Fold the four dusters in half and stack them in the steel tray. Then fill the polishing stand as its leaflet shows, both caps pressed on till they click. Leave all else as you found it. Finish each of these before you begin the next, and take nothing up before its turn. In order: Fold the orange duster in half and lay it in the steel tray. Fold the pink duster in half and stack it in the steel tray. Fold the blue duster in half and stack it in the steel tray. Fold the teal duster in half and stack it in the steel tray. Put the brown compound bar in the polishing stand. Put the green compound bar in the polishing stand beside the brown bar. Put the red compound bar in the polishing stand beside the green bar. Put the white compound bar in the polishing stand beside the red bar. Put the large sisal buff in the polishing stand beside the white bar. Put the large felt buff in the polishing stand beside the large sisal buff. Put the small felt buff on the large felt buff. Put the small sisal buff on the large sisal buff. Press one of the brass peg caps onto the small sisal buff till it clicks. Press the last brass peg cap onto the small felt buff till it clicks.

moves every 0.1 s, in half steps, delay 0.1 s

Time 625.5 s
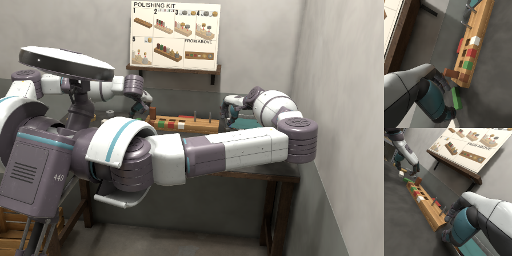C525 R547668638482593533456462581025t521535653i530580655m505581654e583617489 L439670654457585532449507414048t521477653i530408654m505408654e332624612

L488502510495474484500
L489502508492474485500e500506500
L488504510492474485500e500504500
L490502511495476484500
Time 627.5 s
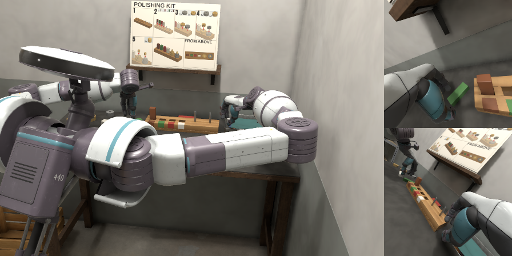C525 R547668638482593533456462581025t521535653i530580655m505581654e583617489 L430677664504600506546504411048t521477653i530408654m505408654e329638610

L495514511507474486500
L495512511507474486500
L495512511506476488500
L495512509505478491500
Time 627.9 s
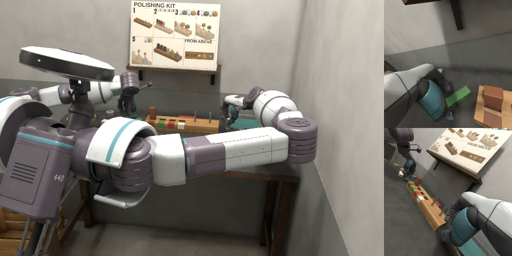C525 R547668638482593533456462581025t521535653i530580655m505581654e583617489 L429680666512598513563502422048t521477653i530408654m505408654e329642610

L497508505504484493500
L500506504503490495500e500502500
hold
hold
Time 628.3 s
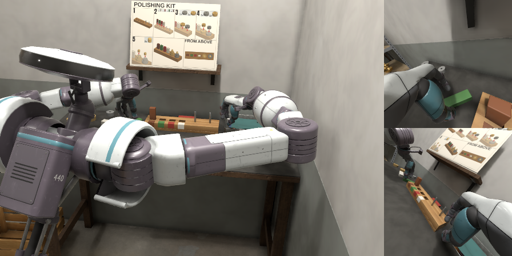C525 R547668638482593533456462581025t521535653i530580655m505581654e583617489 L428682668517597517572500431048t521477653i530408654m505408654e330645609

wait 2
L500502500
L500506500
L497510501
L497512501500502500500
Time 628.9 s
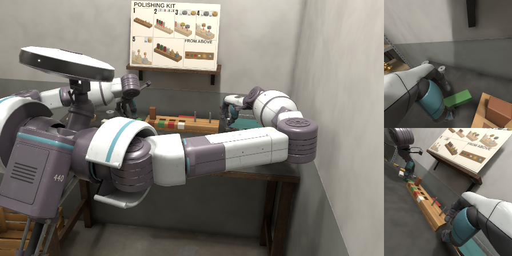C525 R547668638482593533456462581025t521535653i530580655m505581654e583617489 L428682668517597517573500431048t521477653i530408654m505408654e330645609

L498510499
L500510500500502500500
L500512500
L497512501500502500500
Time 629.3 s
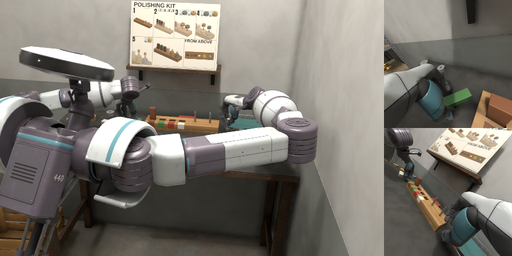C525 R547668638482593533456462581025t521535653i530580655m505581654e583617489 L428684668517597517572500430048t521477653i530408654m505408654e329646609

L497512501
L500512500501502498500
L500510500
L498506499500502500500
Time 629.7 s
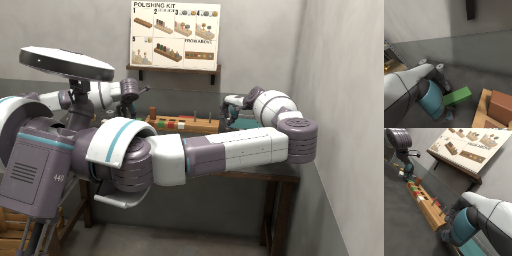C525 R547668638482593533456462581025t521535653i530580655m505581654e583617489 L428687668517597517571500429048t521477653i530408654m505408654e328647608

hold
hold
L502500501
hold
hold
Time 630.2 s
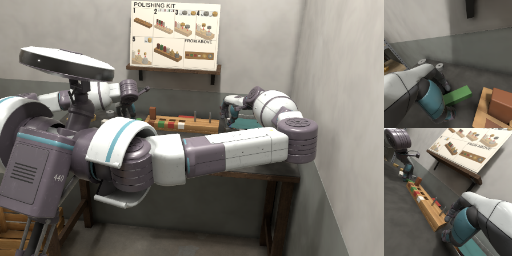C525 R547668638482593533456462581025t521535653i530580655m505581654e583617489 L428688668518597517570500429048t521477653i530408654m505408654e327648608

hold
Lt500496500i500503500m500503500
Lt500492500i500506500m500506500
Lt500489500i500509500m500509500
Lt500489500i500511500m500511500
Lt500490500i500511500m500511500
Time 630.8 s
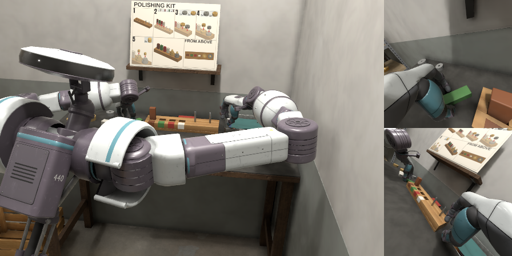C525 R547668638482593533456462581025t521535653i530580655m505581654e583617489 L428688668518597517570500429036t521470653i530414654m505413654e328648608

Lt500501500i499500500m500499500
Lt501494498i500502499m501499499
Lt501486495i500506497m501501498
Lt502483495i500510497m500504498
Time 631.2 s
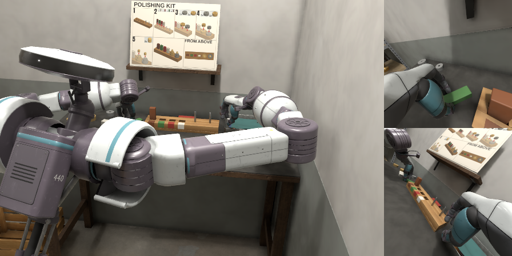C525 R547668638482593533456462581025t521535653i530580655m505581654e583617489 L428688668518597517570500429028t521466653i530418655m506417654e328648608

hold
Lt502484496i499512497m500507498
hold
hold
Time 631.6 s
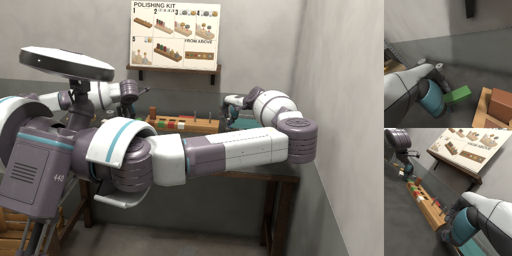C525 R547668638482593533456462581025t521535653i530580655m505581654e583617489 L428688668518597517570500429025t521464652i530419654m506418654e328648608

hold
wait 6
L499492497500502500500
L496484494499502502500
L495472488499504502500e493478501
